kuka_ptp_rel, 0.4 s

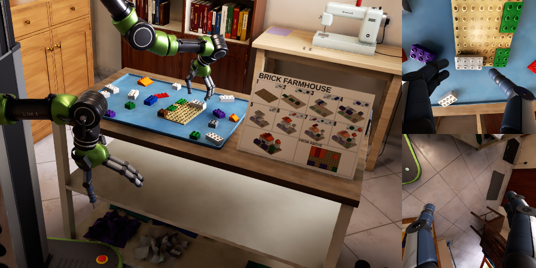R joints 1 -33 129 0 -105 0, 307 -226 122, 52 -2 -86, 86 -3 52, 126, tips 0 -75 146, 12 74 147, -12 74 147. L joints 32 29 54 -35 -102 -64, 487 550 74, 0 0 -100, -86 50 -1, 73, tips 0 45 145, 12 -44 146, -12 -44 146. Torso joints 724. Base. Camera 540 -1130 817, -2 87 -49, 100 6 7

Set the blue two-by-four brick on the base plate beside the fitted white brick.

R: PTP_REL {A1 -0.05, A2 -0.13, A3 0.10, A4 0.00, A5 0.07, A6 0.05}
L: PTP_REL {A1 0.01, A2 -0.06, A3 0.16, A4 0.02, A5 -0.05, A6 -0.05}
L: GRIP(72.9)
SET_base({forward -0.6, left 0.3, turn_left -0.02})
